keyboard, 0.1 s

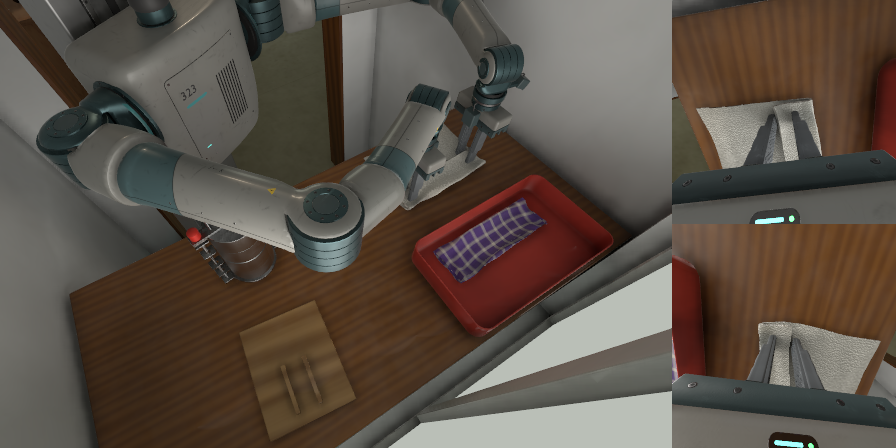R 159 707 522, 0 100 -2, -51 2 86, 27. L 325 707 641, 1 100 -1, 51 -2 -86, 27. Base. Camera 1527, -3 86 52, 100 3 0

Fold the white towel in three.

R> d1 s2 x9 L> d1 r1 s2 x9
